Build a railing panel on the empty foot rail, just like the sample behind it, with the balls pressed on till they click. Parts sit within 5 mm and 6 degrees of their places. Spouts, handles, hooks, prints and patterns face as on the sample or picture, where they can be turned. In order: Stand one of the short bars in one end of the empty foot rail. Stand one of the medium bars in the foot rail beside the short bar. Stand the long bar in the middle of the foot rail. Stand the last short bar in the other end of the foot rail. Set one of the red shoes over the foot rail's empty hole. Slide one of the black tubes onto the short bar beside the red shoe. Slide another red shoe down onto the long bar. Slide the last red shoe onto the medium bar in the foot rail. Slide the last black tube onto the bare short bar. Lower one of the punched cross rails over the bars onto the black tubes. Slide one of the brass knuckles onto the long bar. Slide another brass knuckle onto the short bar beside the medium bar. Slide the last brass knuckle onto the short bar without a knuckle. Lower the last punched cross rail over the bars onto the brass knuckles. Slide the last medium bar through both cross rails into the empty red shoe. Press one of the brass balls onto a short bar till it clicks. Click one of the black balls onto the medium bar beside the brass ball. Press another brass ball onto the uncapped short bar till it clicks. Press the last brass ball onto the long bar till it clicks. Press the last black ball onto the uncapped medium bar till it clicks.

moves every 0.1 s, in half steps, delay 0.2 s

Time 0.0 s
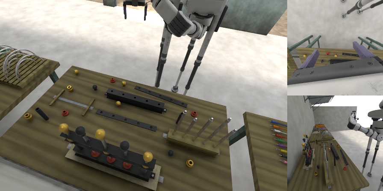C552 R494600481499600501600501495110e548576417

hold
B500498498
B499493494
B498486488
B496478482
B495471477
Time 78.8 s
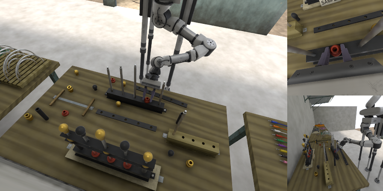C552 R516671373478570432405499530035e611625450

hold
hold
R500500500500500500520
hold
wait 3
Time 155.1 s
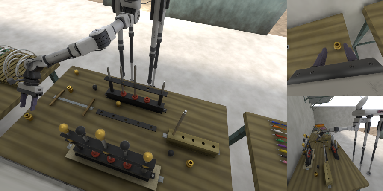C552 R355666350479570432405501530053e448606426

hold
hold
R498508494
R495516489
R490532482
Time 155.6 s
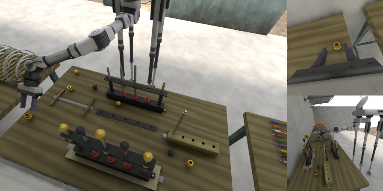C552 R355667350480570432405501530053e447606426

R486544476
R486552473499500503500
R486552476
R493540486
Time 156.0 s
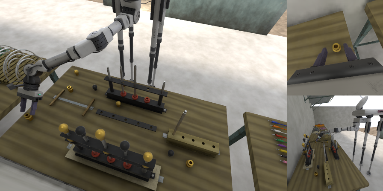C552 R352676345479570432404501530053e440614431

R497526495
R501510497
hold
hold
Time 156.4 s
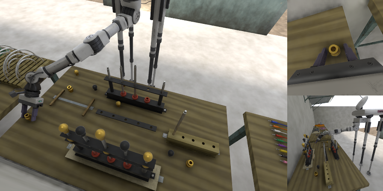C552 R352682343479570432404500530053e435619435

R498500501500500500460
R500500500500500500460
R500500500500500500460
R500500500500500500460
R500500500500500500468
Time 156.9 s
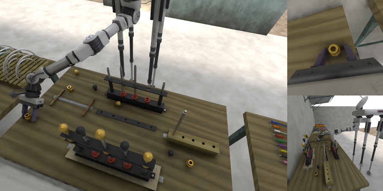C552 R352682343479570432404500530038e435619435

hold
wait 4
R500488500
R501472502
R515452507
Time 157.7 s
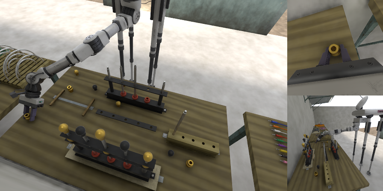C552 R352681343479570432404500530031e435619435

R533440516
R559436525
R577440534
R588444537e614426461
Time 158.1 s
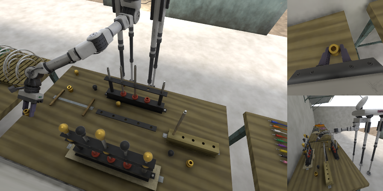C552 R360669348479570431405500530031e449608426

R591446537
R593448536
R594450535
R593450533
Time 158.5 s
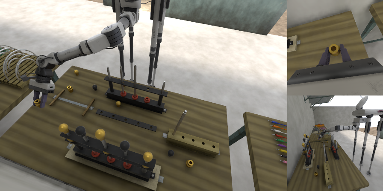C552 R379658355479570431405500530031e472594419

R594450530
R594450530503498501500e595446515
R595450529e592446522
R595450529500498500500e594452528
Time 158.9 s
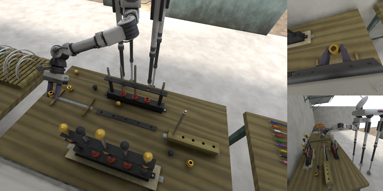C552 R396649361479570432405500530031e493583420

R594450528e601482528
R595450525e602488532
R596450524e603498536
R595448525e602502542
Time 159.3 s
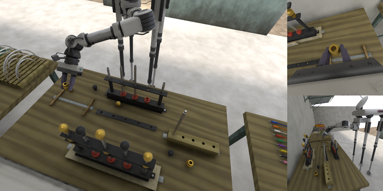C552 R415639367480570431404500529031e513577426

R595450525
R596450524
R595450525e590496564
R596450526e590518564
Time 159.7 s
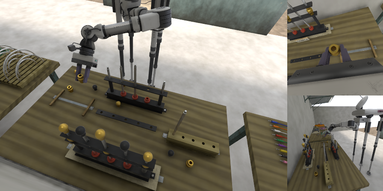C552 R435628372480570431404501529031e533575436

R597450525
R596450524501500502500
R596450526
R596450526
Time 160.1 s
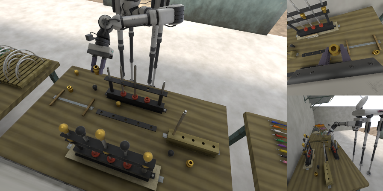C552 R458617378479570432404500529031e551577451

R594452528
R595452529
R594454530
R595454529
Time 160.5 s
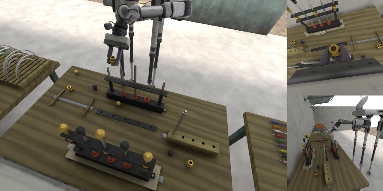C552 R475608384479570432404500529031e564577471

R592458529
R579470523
R562484516
R538496506502502499500
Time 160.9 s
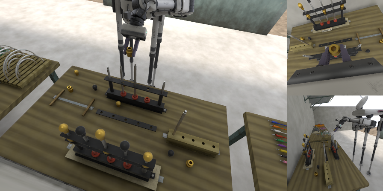C552 R495600390479570431404500529031e571581488

R518504502
R504504499500500500500
hold
hold
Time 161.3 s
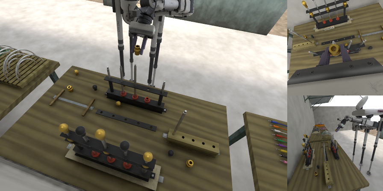C552 R499600391479570432405500530031e573584492

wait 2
R498502487
R495504472
R493508451
R490512444
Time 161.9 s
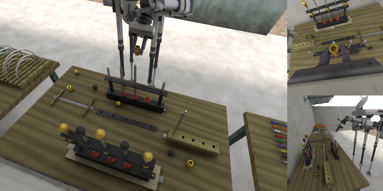C552 R499600389479570432405500530031e572584489

R493518454
R496522476
R499518491
R499514498
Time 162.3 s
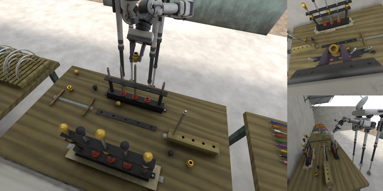C552 R497604379479570432405500530031e570584482

R500516500
R501518502
R501516502
R498512501
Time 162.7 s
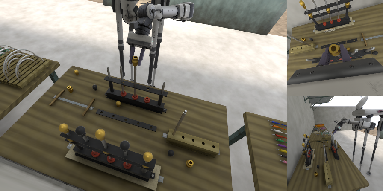C552 R497608378479570432405500530031e571586482

R498506501
hold
hold
R500510500
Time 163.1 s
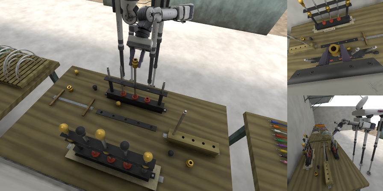C552 R497610378479570432405500530031e571587482

R500526500
R500550500
R503572501
R503588501
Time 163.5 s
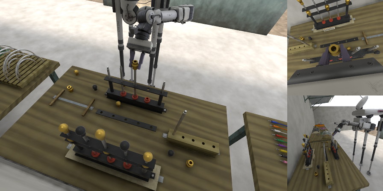C552 R497615378479570432405500530031e571590482

R501596502
R501594502
R501582502
R501558502
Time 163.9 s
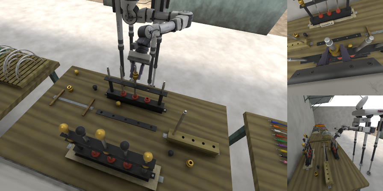C552 R497637378479570432404500530031e573600482

R501534502
R501514502
R500504500
hold
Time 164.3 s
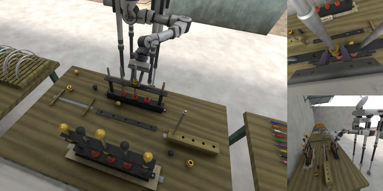C552 R498643378479570432404500530031e573606483

hold
hold
R500500500501500502521
hold
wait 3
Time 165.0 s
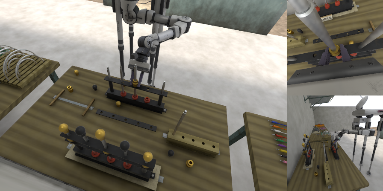C552 R498643378479570432404500530036e573606483

hold
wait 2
R503496512
R507490524
R512482545e512484545
